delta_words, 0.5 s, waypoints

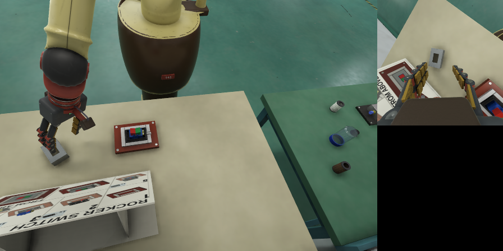R -307 567 279, -35 93 -12, 51 29 81, 72. Camera 665, 11 85 52, 99 -12 0

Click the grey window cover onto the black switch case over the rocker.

R left 51 down 28 near 13 tipaway 5 cw 11 tipright 18
